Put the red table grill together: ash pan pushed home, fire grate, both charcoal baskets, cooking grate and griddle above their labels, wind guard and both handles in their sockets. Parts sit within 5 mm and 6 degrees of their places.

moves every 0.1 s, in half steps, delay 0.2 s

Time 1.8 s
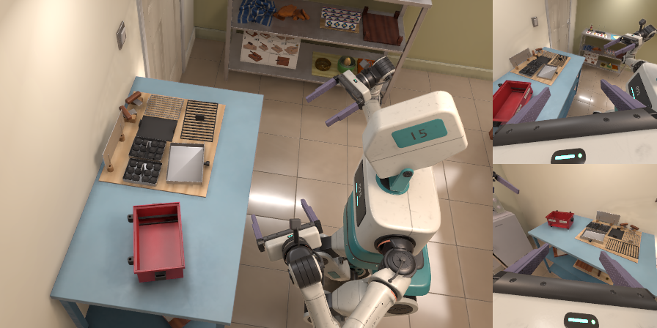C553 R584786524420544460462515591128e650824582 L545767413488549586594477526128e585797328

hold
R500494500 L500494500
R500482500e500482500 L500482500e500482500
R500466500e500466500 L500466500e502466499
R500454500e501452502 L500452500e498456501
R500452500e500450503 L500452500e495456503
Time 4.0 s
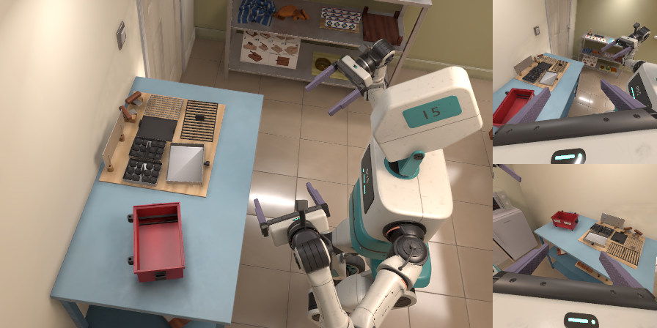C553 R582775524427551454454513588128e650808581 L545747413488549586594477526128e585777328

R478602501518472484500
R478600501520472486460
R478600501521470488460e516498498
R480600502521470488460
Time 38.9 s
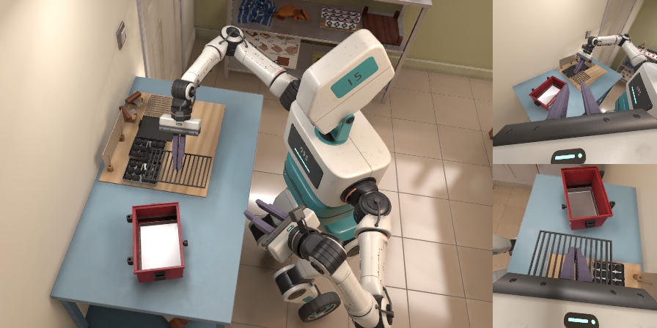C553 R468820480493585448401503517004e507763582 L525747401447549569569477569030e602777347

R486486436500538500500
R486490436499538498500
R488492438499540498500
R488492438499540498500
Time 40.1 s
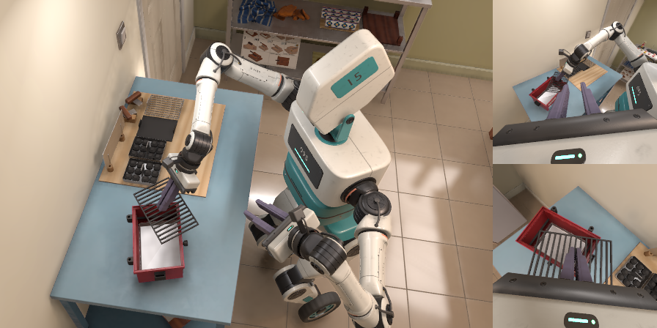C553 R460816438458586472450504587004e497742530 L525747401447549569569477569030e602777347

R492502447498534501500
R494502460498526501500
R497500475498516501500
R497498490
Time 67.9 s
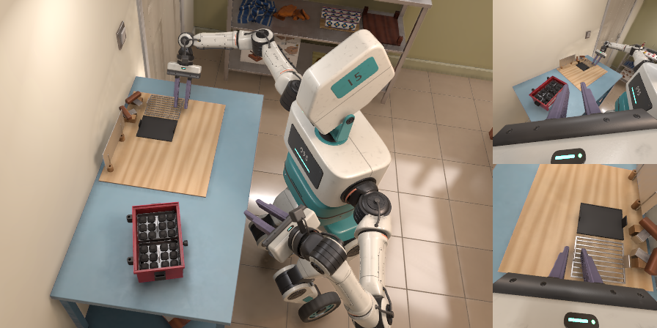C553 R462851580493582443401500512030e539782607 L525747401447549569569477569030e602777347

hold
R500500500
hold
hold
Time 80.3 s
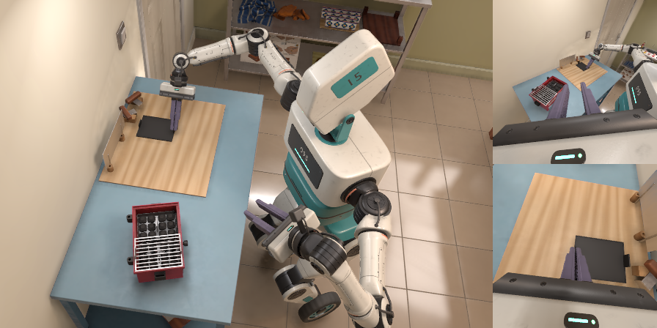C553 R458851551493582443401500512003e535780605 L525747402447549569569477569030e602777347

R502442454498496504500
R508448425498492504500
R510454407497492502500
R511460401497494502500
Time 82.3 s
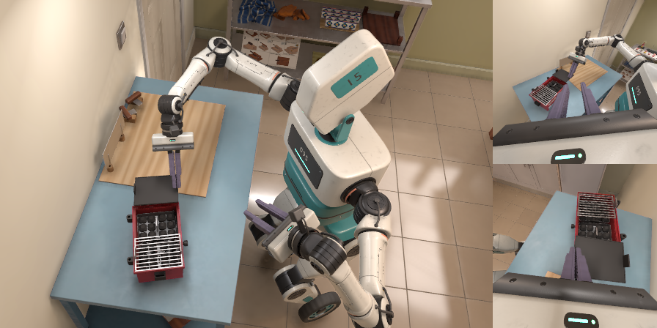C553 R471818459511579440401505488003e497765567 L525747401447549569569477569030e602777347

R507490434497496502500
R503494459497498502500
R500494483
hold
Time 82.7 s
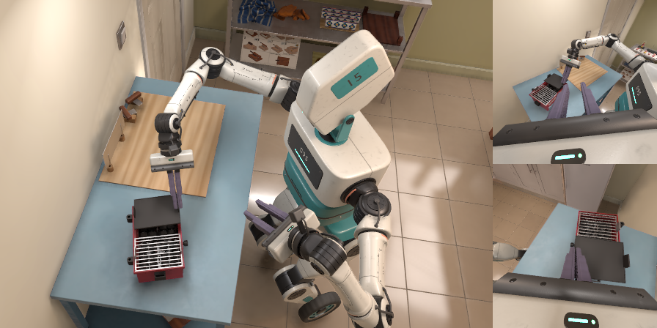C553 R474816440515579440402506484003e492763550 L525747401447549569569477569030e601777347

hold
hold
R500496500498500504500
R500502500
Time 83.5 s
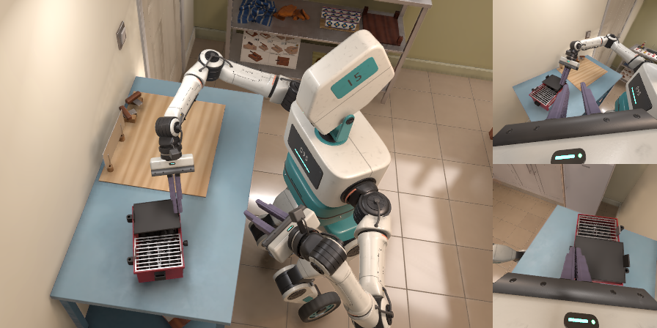C553 R474817438514578439402504483003e491763549 L525747401447549569569477569030e601777347

R500512500
R497508502
R493504505
R492502506501500504500
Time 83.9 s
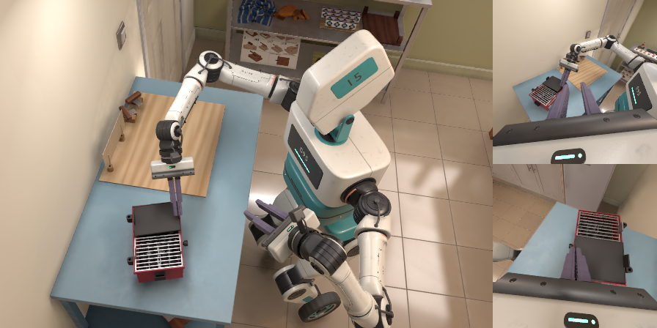C553 R473822438514578439402504482003e491765549 L525747401447549569569477569030e601777347

R495502503502500506500
R498506501504502509500
R500512500506502513500
R502514499506500513500
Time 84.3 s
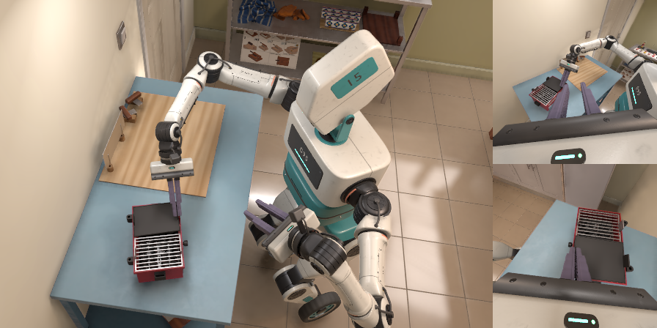C553 R473823438513579440402503482003e491766549 L525747401447549569569477569030e601777347

hold
R500500500
hold
hold
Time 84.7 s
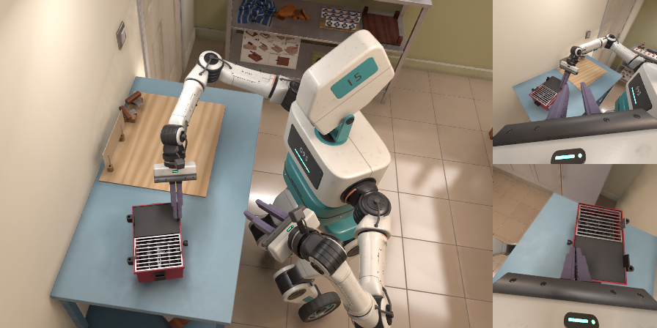C553 R473826438508582443401498483003e491764548 L525747401447549569569477569030e601777347

R500502500500500500520
hold
hold
hold
hold
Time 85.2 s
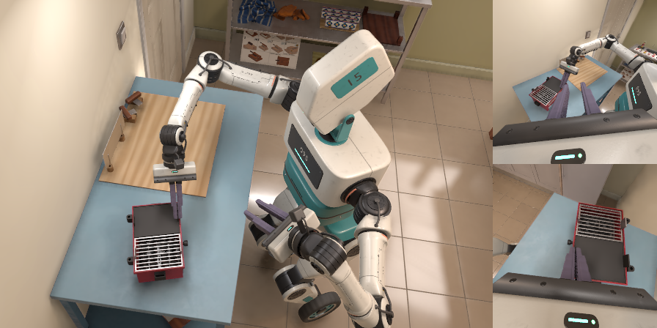C553 R473826438509582444401499483003e491764547 L525747402447549569569477569030e601777347

hold
hold
hold
R500478500
R498458504500500500540
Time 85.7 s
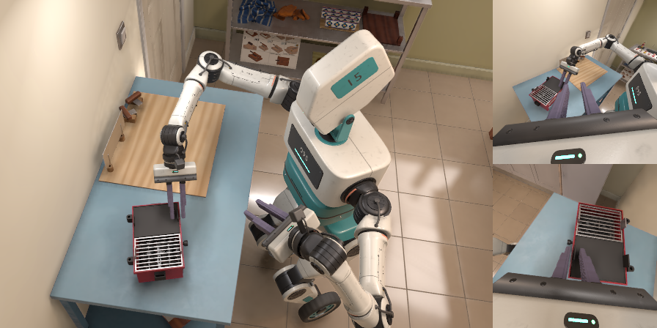C553 R473826438508582443401498483023e491764547 L525747401447549569569477569030e601777347

R485452520498502501540
R470462544500504503540
R453480565498506504540e514496551
R441496579496508505540
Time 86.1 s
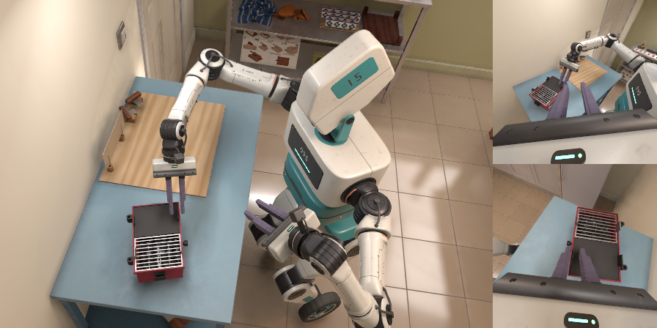C553 R472819440507582443401497484023e492762549 L526747401447549569569477569030e601777347

R437504587496508505500
R436506590497508507500
R435506588497510507500
R435506588497510507500
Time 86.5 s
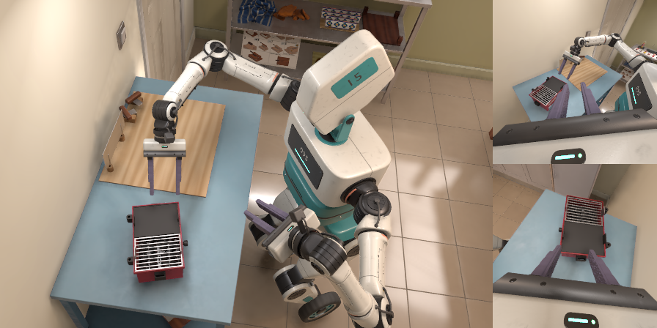C553 R460817456501581441401494489069e495763562 L525747402447549569569477569030e601777347

R437506587499508506500e521508539
R437504587499508506500
R437504587497510507500
R435506588497510507500
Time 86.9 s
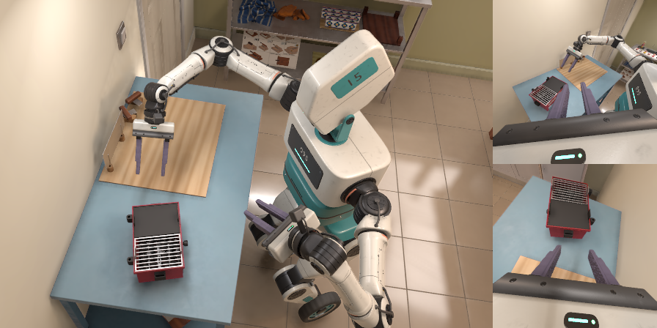C553 R446818475494579439401489496069e500767573 L525747402447549569569477569030e601777347

R435506588497508507500
R437506587497508507500
R437504587497510507500
R437504587499510506500
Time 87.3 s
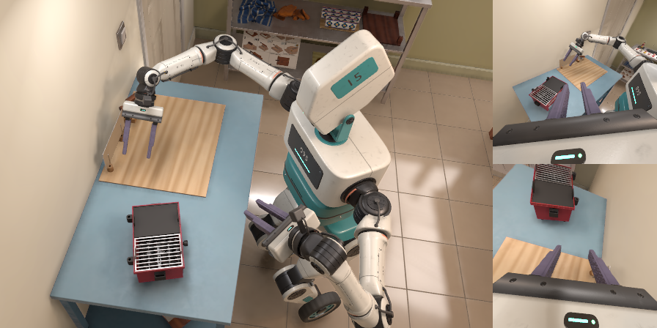C553 R431819494486577438401484503069e503770578 L525747402447549569569477569030e601777347

R437504584499510506500e498502497
R444506577500508507500e495498493
R457502557499506506500
R474500536500504503500
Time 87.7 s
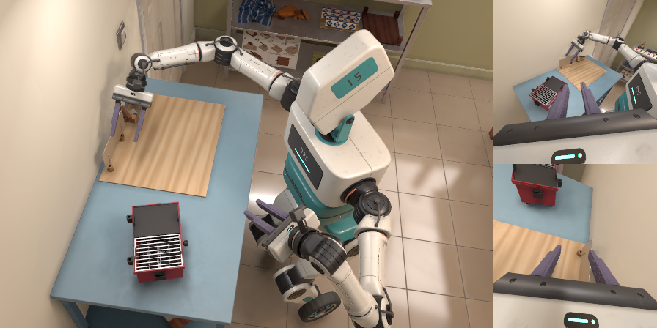C553 R418820513478575438402480510069e503772579 L525747402447549569569477569030e602777347

R487500516
hold
hold
hold
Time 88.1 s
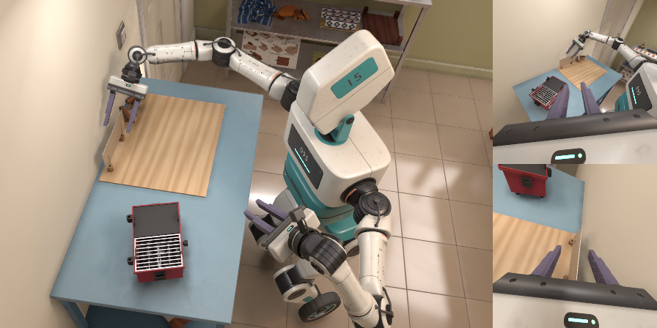C553 R411820522475574438403478513069e502773578 L525747401447549569569477569030e601777347

R495518493
R492536489
R493546490
R498544497500502503500
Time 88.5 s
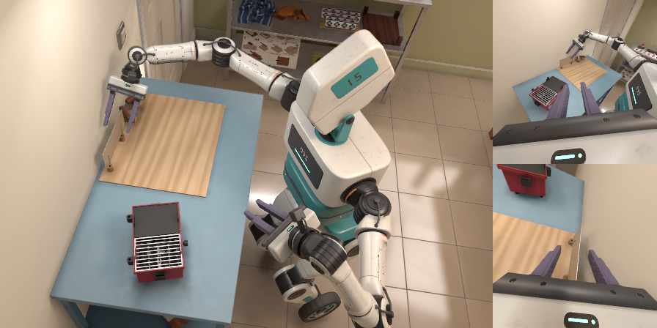C553 R411822521474575438403477513069e502773577 L526747402447549569569477569030e601777347

R500534500
R501522502500500500500
hold
hold
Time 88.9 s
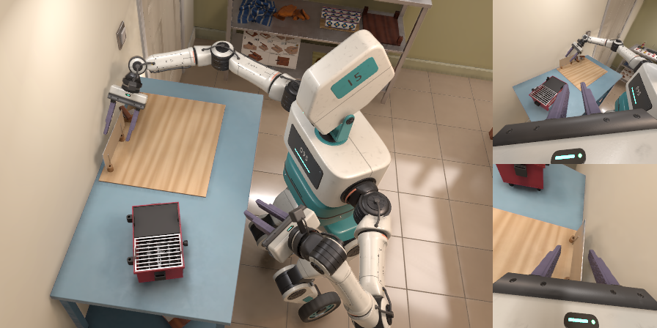C553 R410831520473574438404476513069e502777577 L525747402447549569569477569030e601777347

hold
R500500500500500500460
R500500500500500500460
R500500500500500500460
hold
R500500500500500500460
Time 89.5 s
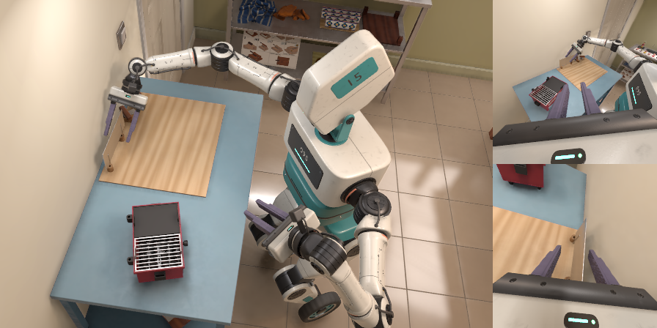C553 R410832520474574438404477513069e501777577 L525747401447549569569477569030e601777347

R500500500500500500460
hold
hold
hold
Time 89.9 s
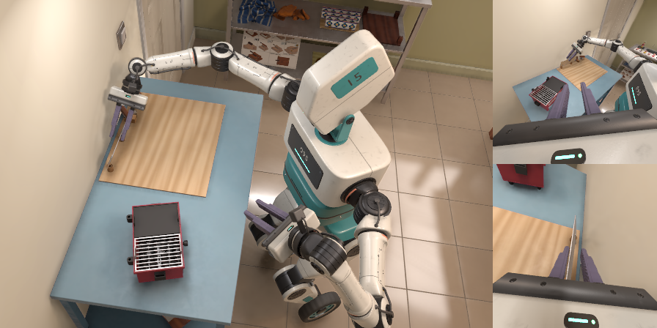C553 R410832520474574438404477513025e501777577 L525747401447549569569477569030e601777347

hold
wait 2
R500482500
R500458497
R505434477
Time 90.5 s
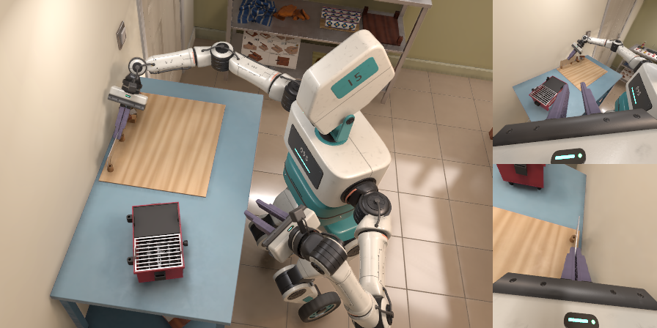C553 R410832520474574438404477513002e501777577 L526747401447549569569477569030e601777347

R515428452500498500500
R522438428499498498500
R527450410498498497500
R531454402498498497500
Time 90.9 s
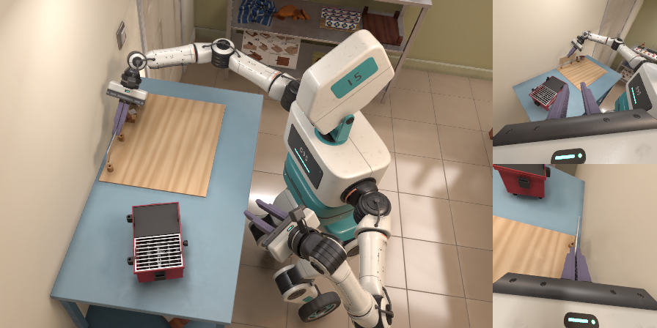C553 R412821515474575439403477513002e501773577 L525747402447549569569477569030e601777347

R532454401498498497500e486470473
R532454404498496497500
R532456404500496497500
R531456402500498497500
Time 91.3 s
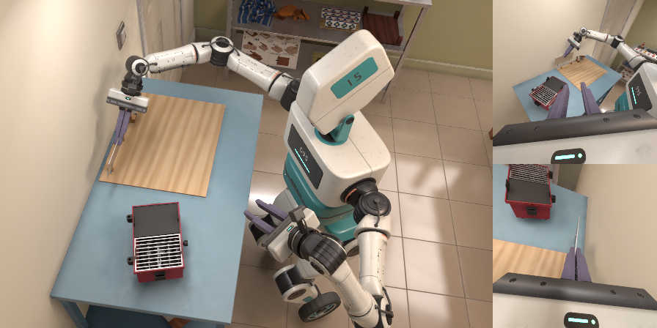C553 R418811495477575438403480512002e499767572 L525747402448549569569477569030e601777347

R531456402498498497500
R530456407498498497500
R528460416499498498500
R521468436499498498500e493474459
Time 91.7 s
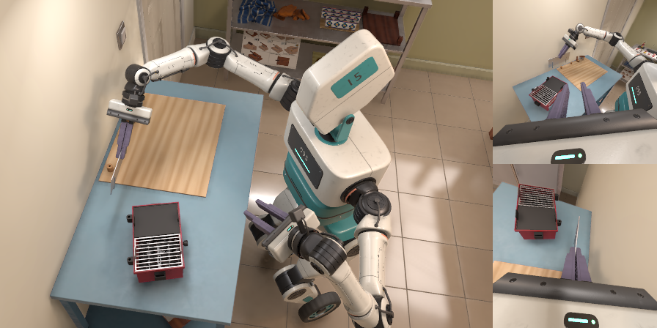C553 R425801474480576437402483510002e496762563 L525747401447549569569477569030e602777347

R513480459
R504490482
hold
hold
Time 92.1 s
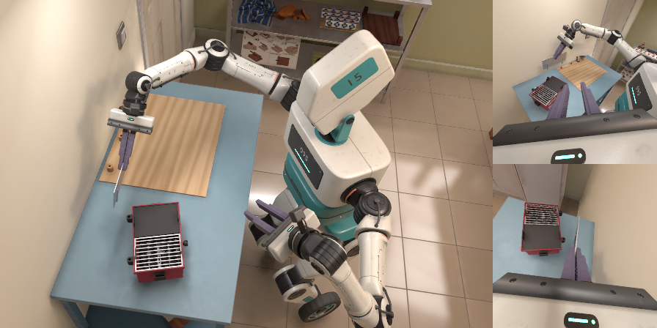C553 R430795460483576437402485509002e494757554 L525747401447549569569477569030e601777347

hold
B500500501
B500500510
B500500527
R502498496 B500500545
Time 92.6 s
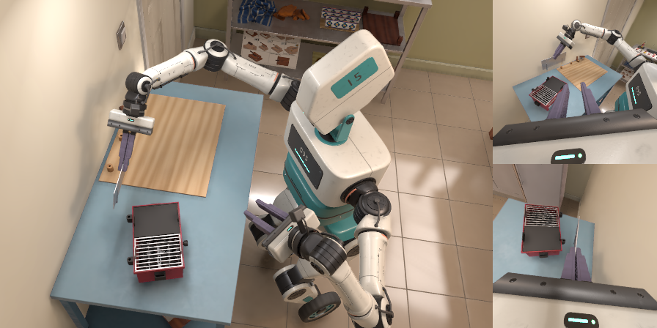C553 R430795459483575437402484509002e494757554 L525747401447549569569477569030e602777347

B500500556
R502498496 L503500498 B500500559
B500500555
B500500544
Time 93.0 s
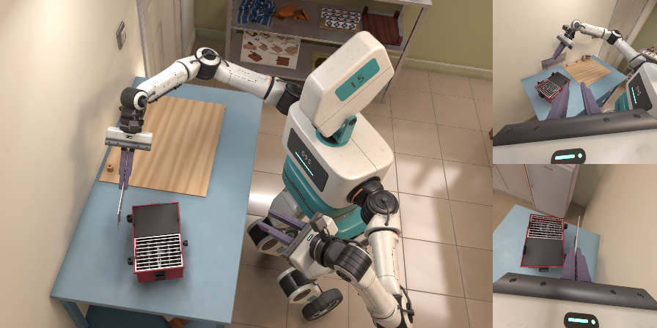C553 R435795434492576435401485494002e484757535 L538747391438549561559477578030e624777349

R500498503 B500500527
R498498504
R497498507500500500500 L497500502
hold
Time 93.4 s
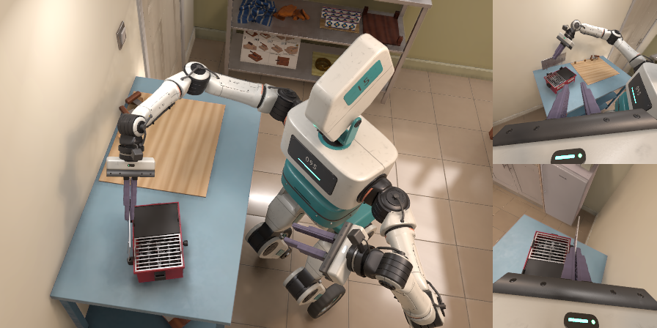C553 R442795416499576435403484484002e480757524 L549747385432549554550477584030e636777351

hold
hold
R500506500
R498516501
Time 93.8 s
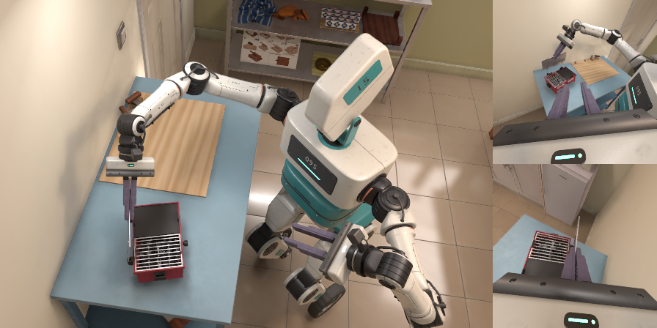C553 R441795417499576435403485484002e480757525 L548747385432549554550477584030e636777351

R497528500
R498534497
R499530498
R500522500
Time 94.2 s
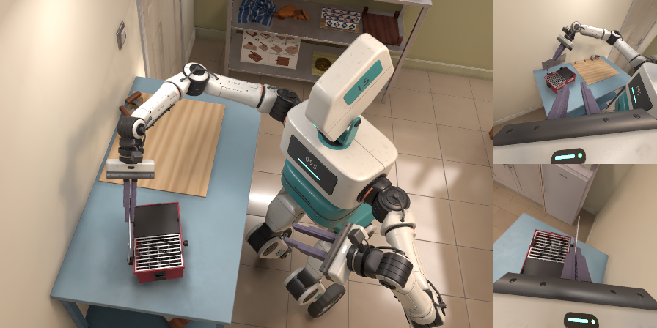C553 R441798417499576435403484484002e480758525 L548747385432549554550477584030e636777351

R500512500
R501508502
R501504502
R504502502
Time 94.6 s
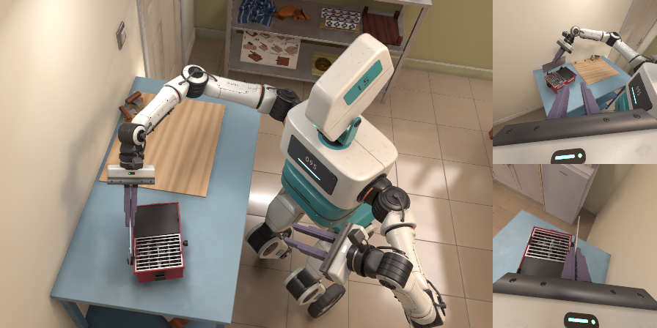C553 R441804416499576435403484484002e479761525 L548747385432549554550477584030e636777351

R506500501
hold
R497498500502498489500
R489498498502498479500
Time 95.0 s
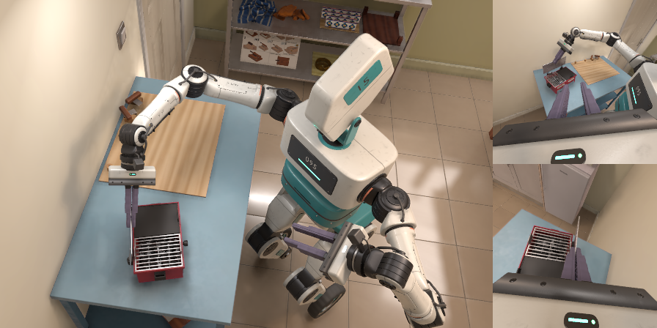C553 R442805416499576435403484484002e479761526 L548747385432549554550477584030e636777351

R483504497504500478500
R486508498503500483500
R493506497501500492500
hold
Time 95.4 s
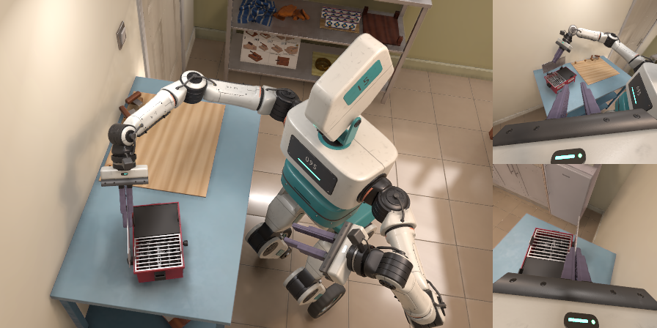C553 R439805416508576436402496483002e479763519 L548747385432549554550477584030e636777351

R500496500500500500500
hold
hold
R501502502
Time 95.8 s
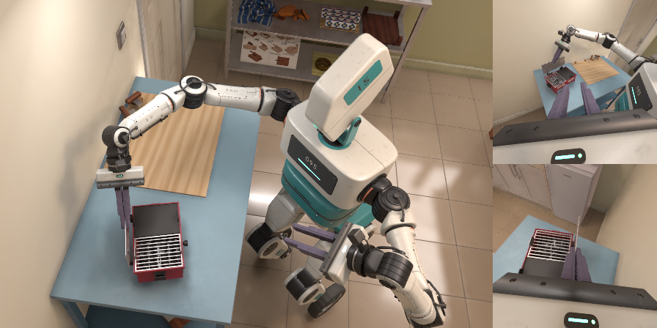C553 R438806416511577437401500483002e479763516 L548747385432549554550477584030e636777351

R500508500
R500516500
R502518499
R502514499
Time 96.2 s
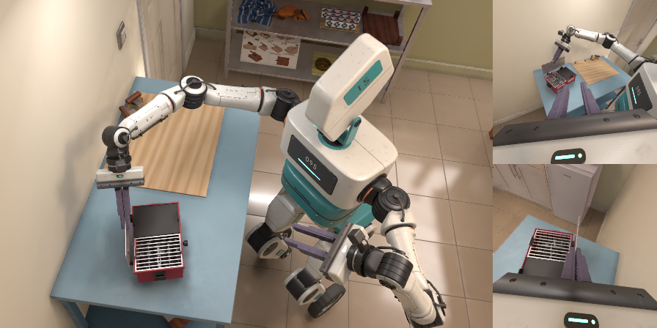C553 R438807416511577437401500483002e479764516 L548747385432549554550477584030e636777351

R500510500
hold
hold
hold
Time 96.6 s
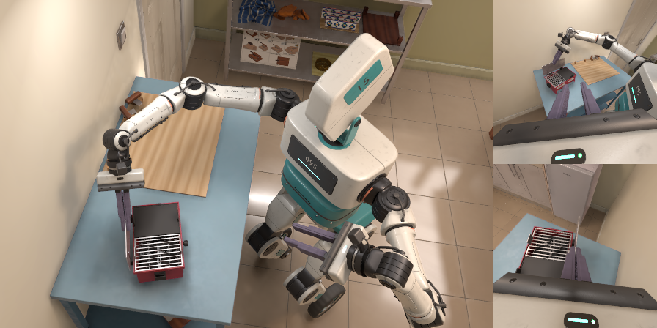C553 R438810416511576436401500483002e478765517 L548747385432549554550477584030e636777351

R502504499502500499520
R502502499
hold
R502500499
hold
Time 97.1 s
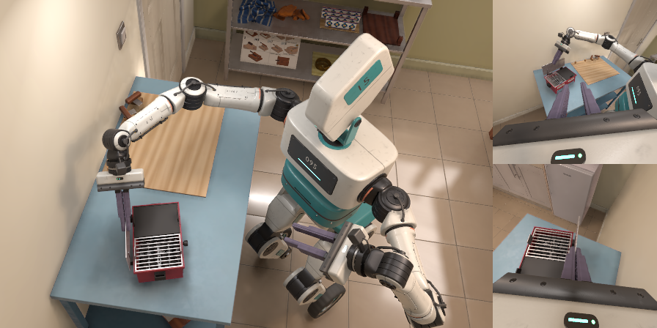C553 R438810416511576436401500483006e478765516 L548747385432549554550477584030e636777351

hold
hold
hold
R500478500
R498456504500500500514
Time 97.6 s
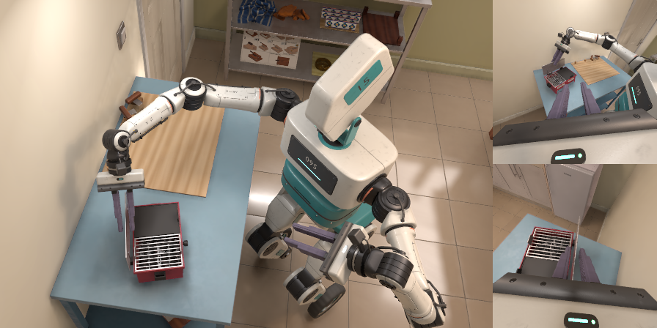C553 R438810416511577437401500483022e478765516 L548747385432549554550477584030e636777351

R497448527498504501500
R492454555498508501500
R488470583500512500500
R488486600499514498500e509490599
